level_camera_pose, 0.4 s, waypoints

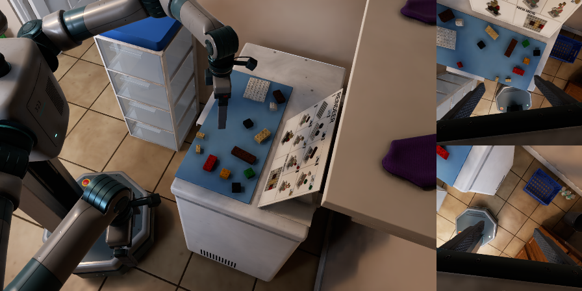R -213 844 263, 0 100 0, 8 0 -100, 128. L 16 792 664, 0 100 0, 9 0 -100, 128. Base. Camera 1927, 1 84 55, 100 -1 0
R447711316500600500508500400128 L504698416500600500509500400128 B500500500

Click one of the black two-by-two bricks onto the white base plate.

R447711316500600500509500400128 B545564384
